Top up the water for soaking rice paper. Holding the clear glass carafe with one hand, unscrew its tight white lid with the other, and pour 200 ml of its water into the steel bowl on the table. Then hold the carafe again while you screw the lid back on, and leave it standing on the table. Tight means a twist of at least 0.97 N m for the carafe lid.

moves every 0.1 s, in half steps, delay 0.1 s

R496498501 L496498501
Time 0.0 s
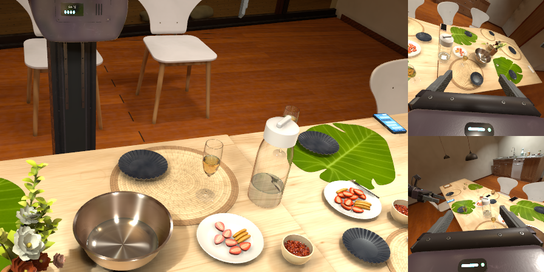C532 R458572526596526490487508401110e341599508 L526593574489551415408462490110e506606687

R498500501502500501500 L499502498
R498502501507502502500 L503506495499498498500
R500504500513506503500 L507512488
R501506498522508506500 L509518481499496496500
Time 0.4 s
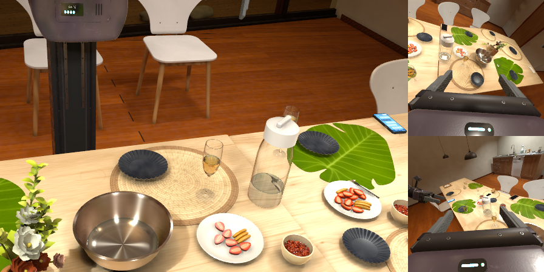C532 R459572526595528490485514402110e342598507 L527595573490551414408463489110e506605687

R503510497527508509500 L516528475498494494500
R503512497529510509500e513480494 L522536467498494492500
R503512497532512510500e505472496 L527542462498494492500
R503510497532512510500e498464501 L526544460498492492500
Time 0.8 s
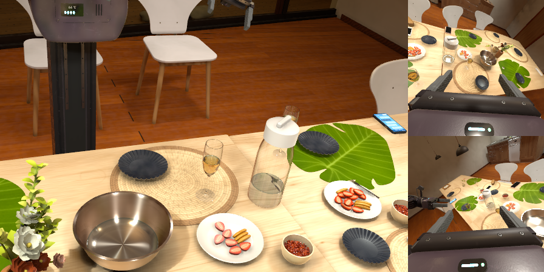C532 R460575525592537490476534409110e344594506 L532603565496550414407467485110e508605686

R501510498532514510500e496464501 L526544458497492490500
R501510496532514510500e502468501 L526544458497492490500
R503510497530514511500e502466501 L528542457498492492500
R503512497529516509500e501466504 L528544459498490492500
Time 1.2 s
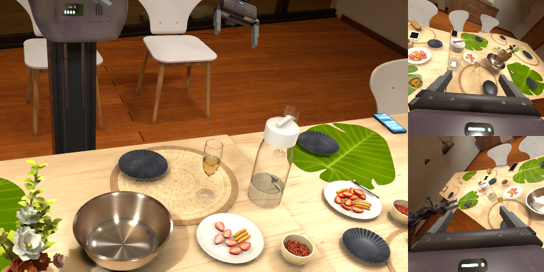C532 R461578524588547491464552423110e345586507 L539613555504549413406473480110e512603684

R501512498529516509500e500466506 L528544459497490490500
R501510498530516511500e505466505 L526544460497492490500
R501510498530518511500e507466504 L524546458497492490500
R503510497527518509500e508466506 L526546458497492490500
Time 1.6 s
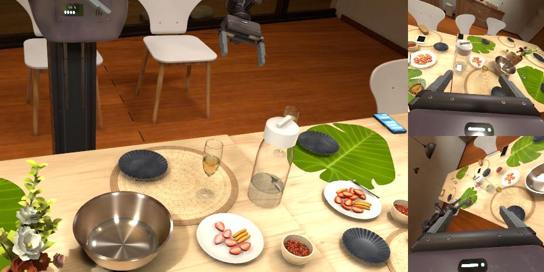C532 R463580523583556491450565442110e345578508 L545624546513547413406478475110e518600679

R503510497527520509500e508468506 L524546460497490490500
R501510498528520511500e508468506 L522548461497490490500
R501510496526520512500e514472505 L521548461497490490500
R501510496525520510500e518474505 L521548461497490488500
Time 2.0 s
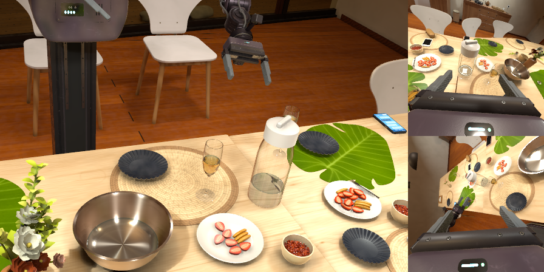C532 R464583522576564492438570466110e347571509 L551635537522545413406484468110e525599672

R501512498525522510500e514474506 L519550462497490488500
R501510498525522510500e513470509 L513552463497490488500
R501510498524522510500e515470508 L509554466497490488500
R501510498524524510500e515468510 L506556469496488486500
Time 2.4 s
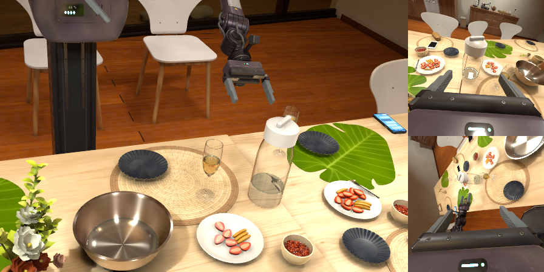C532 R465586521569572492427569494110e350565511 L555649527534540415408493460110e533597662

R501510498524524510500e516468512 L501554473497488488500
R501510498522524511497e516468512 L499548475497490488500
R501508496519522509500e519476509 L499538482497492490500
R499506498517520508500e517482508 L499528488498494494500
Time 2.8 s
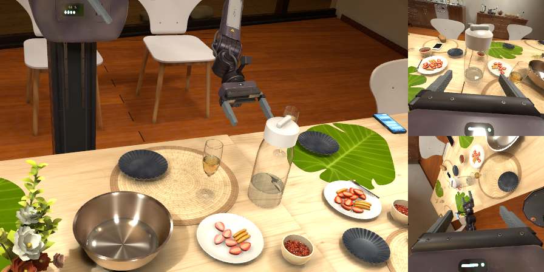C532 R466588520562578493424563516110e353558514 L556658523542536417411498455110e539597649

R498506501512514507500e510484508 L498518492499496496500
R498502501507508504500 L496510495499498496500
R498500501e501492504
hold
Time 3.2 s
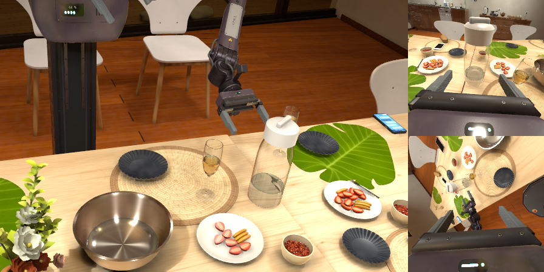C532 R467589519559580494423559526107e355555515 L556662521544535417412500453110e541598644

hold
L498498501
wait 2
R496498501
hold
L496496501
R493496504 L494496502
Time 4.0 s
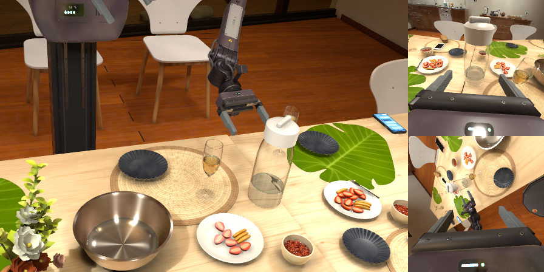C532 R466589519559580494423559526107e354555515 L556662521544535417412500453110e541598644

hold
L497496503
hold
hold
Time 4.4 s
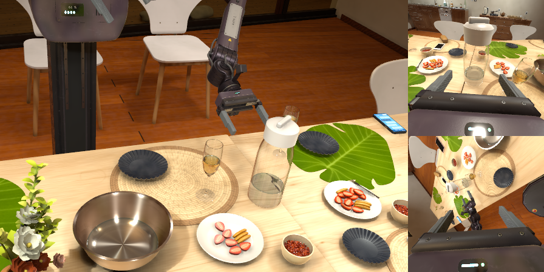C532 R466589520559580494423559526107e354555515 L555661521544535417412500453110e541598644

R498502501502504501500 L504508491
R498502499507508502500 L509522479
R499504498510514506500e512486507 L517540464498498501500
R501508498513520509500e514476513 L525552454
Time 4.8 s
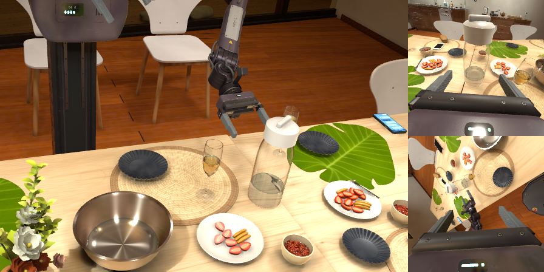C532 R466589519557582494424555533107e355554516 L558666517545534417412500452110e543599637

R501510498517524510500e522480511 L528548449e507524426
R501510498519526509500e524482510 L528540449
R499508498517526510500e523476515 L525532448
R499506498515526510500e524474518 L525522448
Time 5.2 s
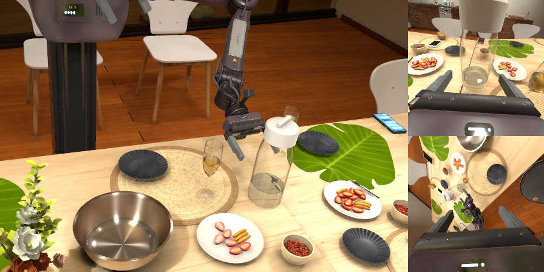C532 R467592518550586495427545552107e360549519 L564676506545534417412499452110e543603621

R499506498513524509500e521478517 L526520451
R499506498510518508500 L525518456
R498504499505512505500 L516510467
R498502501502508501500 L507506481
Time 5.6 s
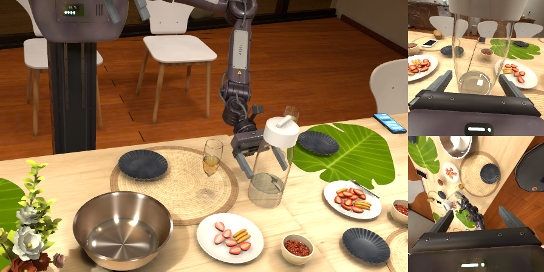C532 R468593518543590495435535567107e363545522 L570680494545534417412499452110e542607611

L502500493
hold
hold
L498498501499500498470
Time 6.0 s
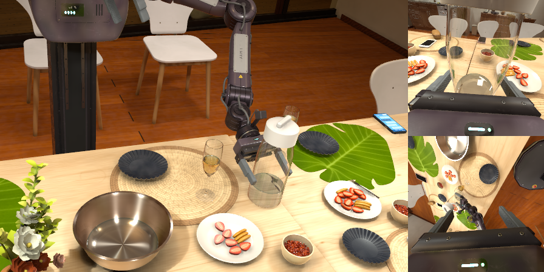C532 R468593518543590495436535569107e364545522 L571681493545534417412499452110e542607610

L498498501
hold
hold
hold
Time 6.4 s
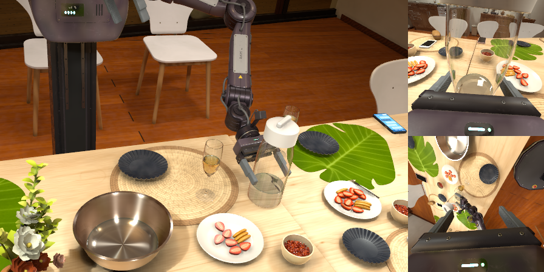C532 R468593518543590495436535568107e364545522 L571681493545534417412500452095e542607610

hold
hold
hold
L497484503
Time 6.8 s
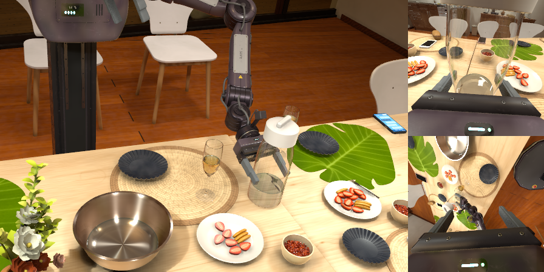C532 R468593518543590495436535568107e364545522 L571681493545534417412500452094e542607610

L497470503
L499446498
R495498504500500500500 L498434499
L496436501
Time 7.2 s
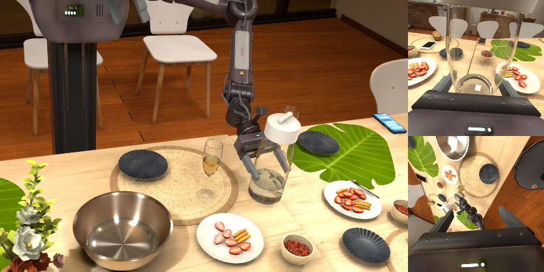C532 R468593518543590495436535568107e364545522 L571675493545534418412500452094e543604614

L497452503
L498472501
hold
hold
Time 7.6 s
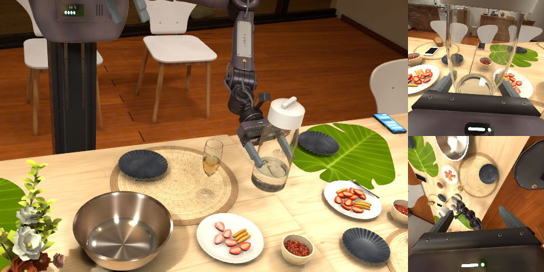C532 R468593518543590495436534569107e364545522 L571667493545534417412500452094e543602617

hold
R494500502502504501500 L484490509500502500500
R496500501505508503500 L469484517500506500500
R498504501508514506500e520488511 L450478530498512499500
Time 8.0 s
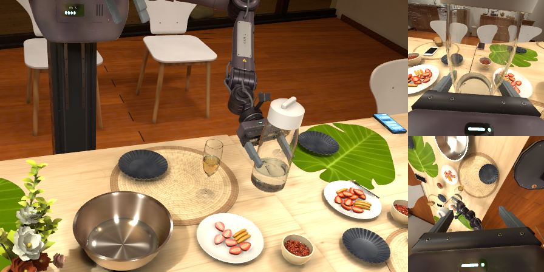C532 R468594517542591495437533570107e365545522 L569667494544535417412500453094e544601619

R500506500510522508500e524478520 L432476541498518499500
R500506500511526509500e529478521 L418472547498520501500
R500508500511530511500e532480520 L410468549498522501500
R499510498511530511500e538486517 L406470551499524498500
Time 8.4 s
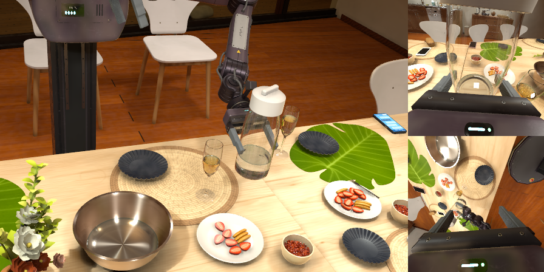C532 R469595517535594496448523583107e370540526 L554662503532534412406500465094e543599632

R501508496511530511500e538490517 L405472547499524498500
R501508496511532511500e537488523 L401472539498524501500
R499510496509532512500e538486525 L395474535498524501500
R499508498507530511500e538486525 L391478528498526501500
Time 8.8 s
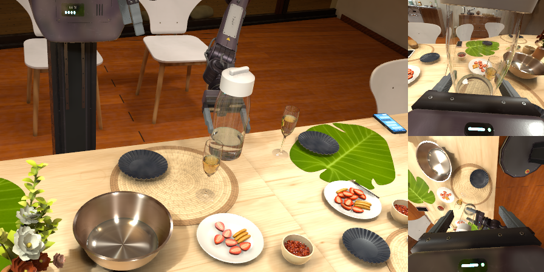C532 R470598516524597497471510595107e377537531 L530657514514534407401500485094e541598644

R501508498507530511500e540490526 L389482518498526501500
R501510496507532511500e544494523 L388486508500526500500
R501510496508532512500e546496523 L388488499500526500500
R499508496506532513500e547496527 L388490491500524500500
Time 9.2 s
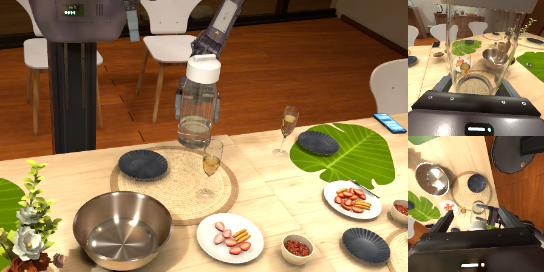C532 R470600515516599498492503600107e385535536 L509654516498534406400500502094e541598642

R499508498503532512500e545498529 L388494485498524501500
R499508498503532512500e545500529 L389494482498524501500
R501508498503530512497e549506526 L394494483500524500500
R499506498503526510500e544506525 L409494485500520500500
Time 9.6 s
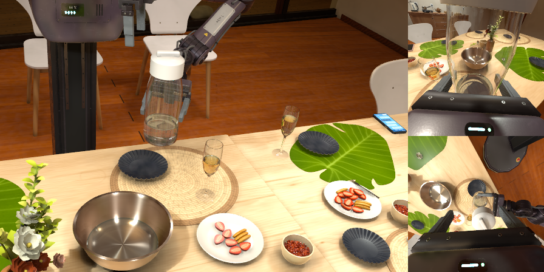C532 R471602514506600499516500599107e394535543 L485654512481533408402500520094e544600628

R498506499502522508500 L426496487498516501500
R498502501502514506500 L448496493498510501500
R496502501501508504500 L470496498500506500500
R497500503 L488494501
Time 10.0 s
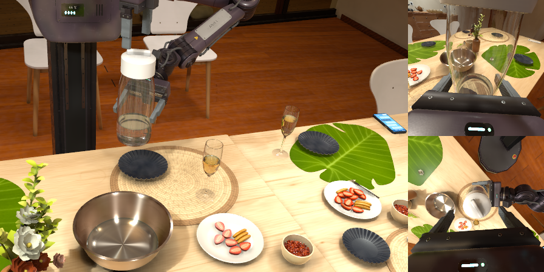C532 R472603513500600500530500595104e399536546 L471654509472533410405500530094e544601619

hold
hold
hold
R496498501
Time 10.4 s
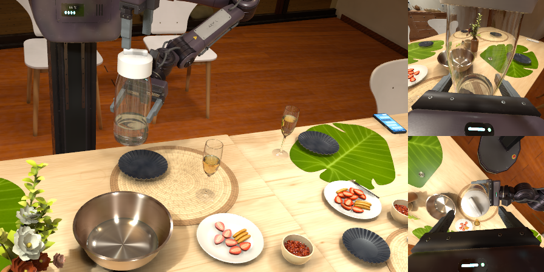C532 R472603513499600500531500595104e400536546 L471654509471534411405500531094e544601619

hold
hold
R497512503
R497526503e496506485
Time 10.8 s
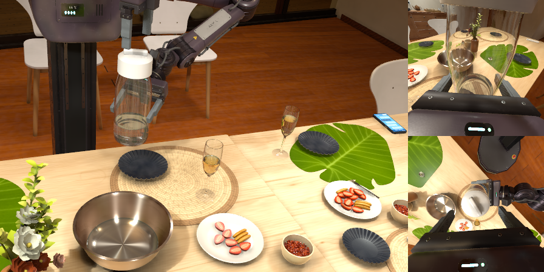C532 R472603513500600500531500595104e399536545 L471654509471534411405500531094e544601619

R497544503
R494556502
R496560501
R497554503
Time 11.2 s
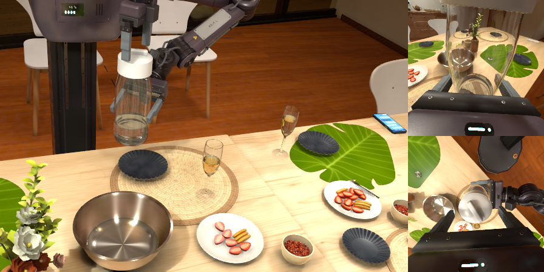C532 R472614513499600500531500595104e398540538 L471654509471534411405500531094e544601619

R497536505
R497520503
hold
hold
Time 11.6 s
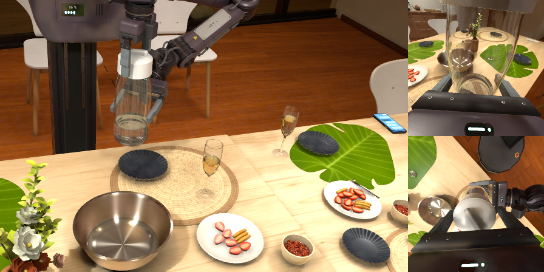C532 R472622513499600500531500595104e397542535 L471654509471534411405500531094e544601619

hold
R497498503500500500466
hold
hold
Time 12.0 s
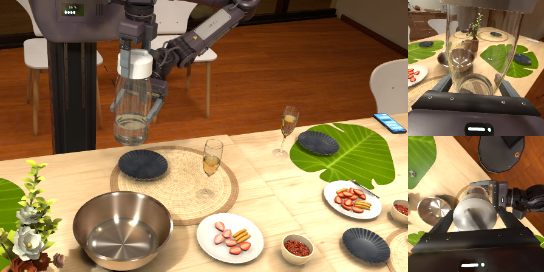C532 R472622513499600500531500595104e397542535 L471654509471534411405500531094e544601619

hold
hold
R497500503
hold
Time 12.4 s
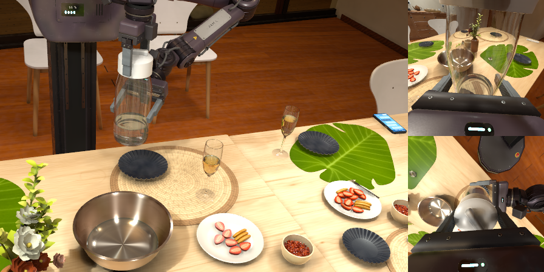C532 R472622513499600500531500595084e398542535 L471654509471534410405500531094e544601619

hold
hold
hold
R497500503499488498500
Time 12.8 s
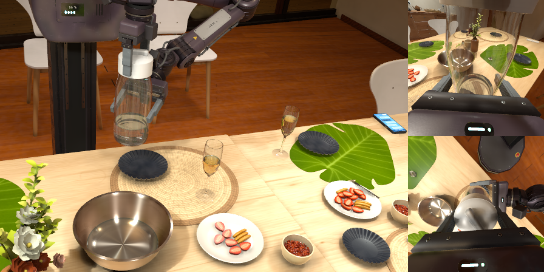C532 R472622513499600500531500595084e398542535 L471654509471534410405500531094e544601619

R497500503499472498500
R495500504500448500500
R495500504501424502500e507486525
R497500503498402501500
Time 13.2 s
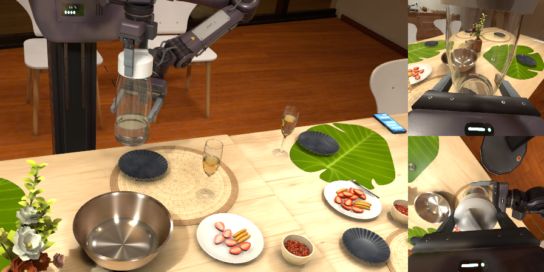C532 R472622513500600501511499599084e397540537 L471654509477534409403501525094e543602618

R497498505498388501500
R497498503499386498500
R498500501499390498500
R496500501499392498500
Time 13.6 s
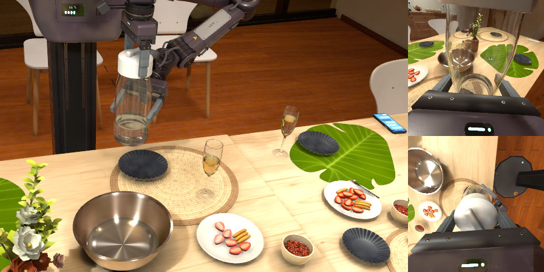C532 R472622513499600500435500576084e397536543 L471654509471534411405500531094e544601619

R496500501499394498500
R499500502501394498500e503500503
R499500502501394498500e502506493
R499500502501394498500e502506491
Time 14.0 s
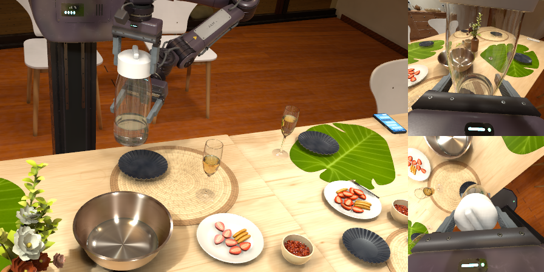C532 R472622513499600500400499504084e397535546 L471654509471534411405500531094e544601619

R499500502501394498500e502504491
R499500502501394498500e502504491
R497502505501392498500e502506491
R497502505503392497500e501506489
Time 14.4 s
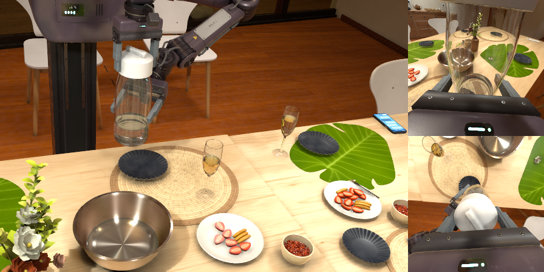C532 R472621513499600499429499430084e397534546 L471654509471534411405500531094e544601619

R499500502504400499500e502506491
R499498502504426499500
R497496505504454499500e501506489
R497492503501468498500
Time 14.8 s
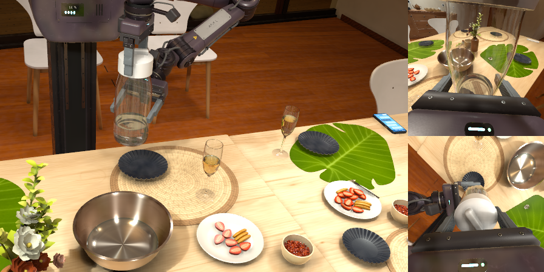C532 R472621513499600500486500401084e397534546 L471654509471534411405500531094e544601619

R497492503501476498500
R497492503500488500500
hold
R499498502500500500500
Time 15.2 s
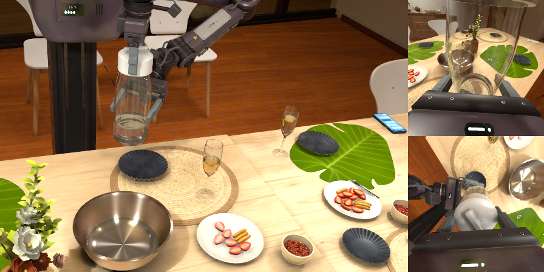C532 R472620513500600500501500400084e396534546 L471654509471533410405500531094e544601619

hold
hold
hold
R497488503
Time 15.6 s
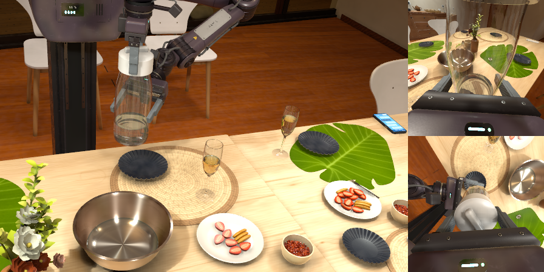C532 R472620513500600500501500400084e396534546 L471654509471533410405500531094e544601619

R497474503
R496458501499500498500
R497448503499500496500
R495454504495500489500
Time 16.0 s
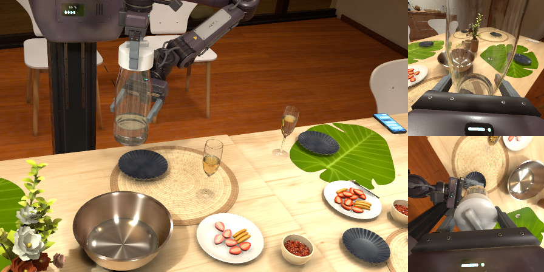C532 R472613513501600500501500400084e395532549 L471654509471534411405500531094e544601619

R491468505488500480500e452490484
R488478503486500479500e444492476
R490482503488500480500
R495486504491500484500
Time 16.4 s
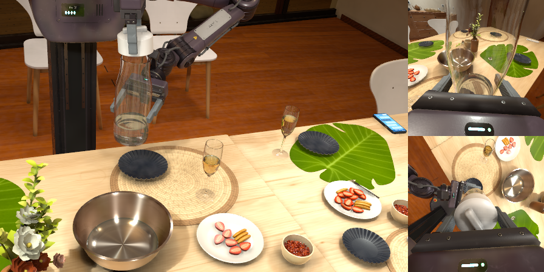C532 R471607514514599492501491400084e383529546 L471654509471534411405500531094e544601619

R495492505493500489500
R497496505
R497496503499500498500
hold
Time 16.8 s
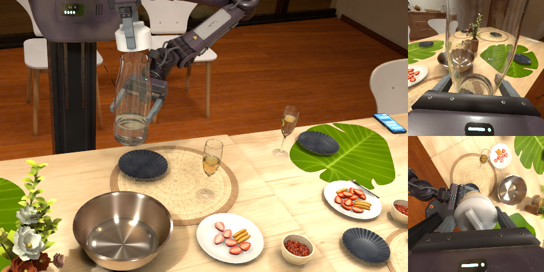C532 R471606514521597488500488401084e379528545 L471654509471534410405500531094e544601619

R496498501 L496496501
L494496502
R497488503 L482496496501500504500
R497476503e502502501 L466496491506500507500e498496461
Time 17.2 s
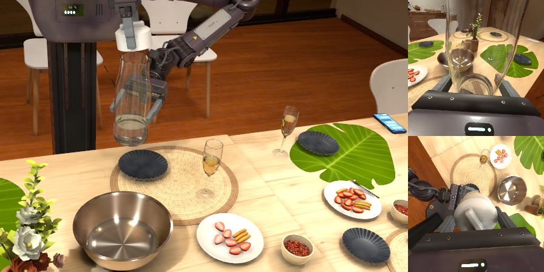C532 R471605514521597488500488401084e379528545 L470654509471534411405499531094e543602618

R496462501e504502499 L443496482511500509500e493494436
R496456499e504500501 L424498473516500514500
R496464501e507498504 L416500465522502519500
R497478503e507500504 L421500459525502522500
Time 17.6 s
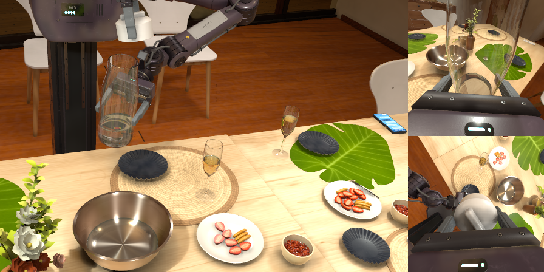C532 R471597514521597488500488401084e378528546 L457655504467540415406487530094e540600600

L440500454525500524500
R497496503 L458500453525500524500
L474500451525500524500
L482502449527500524500
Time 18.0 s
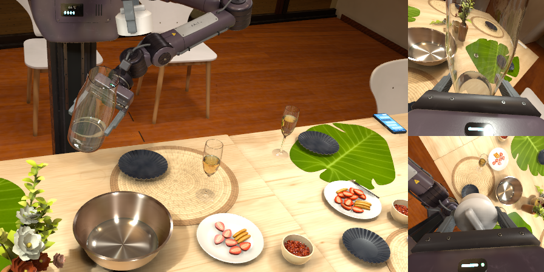C532 R470596514521597488500488401084e379528547 L445656493457550424411463526094e534600586

L490502449527500524500
L493502452525498524500
R499498502 L497506457525498524500
L498510461525500524500
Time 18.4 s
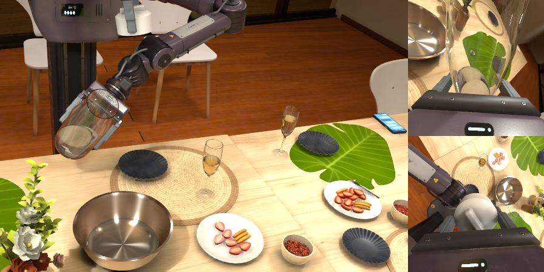C532 R470596514521597488500488401084e379528547 L442658481448556436420443516094e529601578

L497514468525500522500
L498516476525500522500
L500522485525500524500
L503526495525500524500
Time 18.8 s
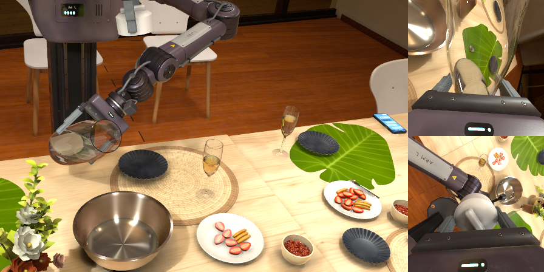C532 R471596514521597488500488401084e379528547 L442662474437557448432427502094e524605573

L502524501523498523500
L502516501522498519500
L501506502519500516500
L500494500514500515500
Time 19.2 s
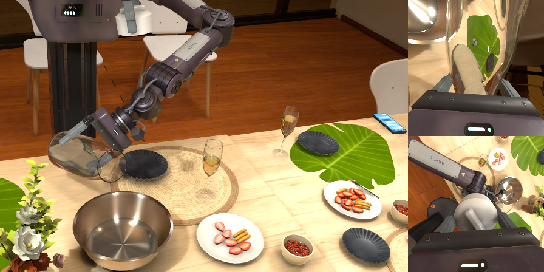C532 R471596514521597488500488401084e379528547 L443668474428555458445417487094e522609571

L501488502514500513500
L500482500513500511500
L500482500511500509500
L501486502508500508500
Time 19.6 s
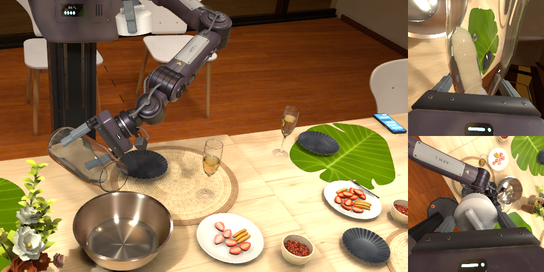C532 R471596514521597488500488401084e379528547 L443666473422552464453415478094e520610570

L501488502504500507500
L499488502504500505500
L499488502503500503500
R497498503 L498488501502500501500
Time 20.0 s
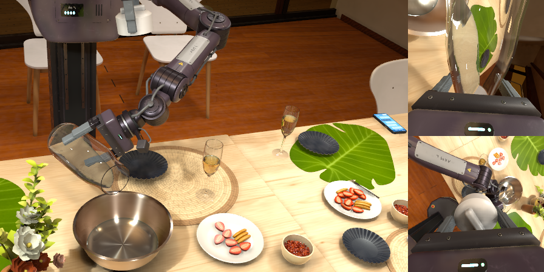C532 R471596514521597488500488401084e379528547 L443664473420550467457413474094e520610570

L500488500502500501500
L501488502501500504500
L499488502501500504500
L499490502503500503500
